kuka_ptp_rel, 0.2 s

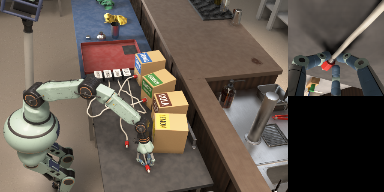R joints 32 52 64 -14 41 -22, 555 -426 21, 11 -34 -93, 99 3 11, 19, tips 0 -21 147, 9 5 147, -19 11 146. Torso joints 261. Base. Camera 194 -1452 1504, 21 72 -67, 97 -23 7

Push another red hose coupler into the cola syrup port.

GRIP(15.7)
SET_index({index_x -2.7, index_y -2.3, index_z -0.7})
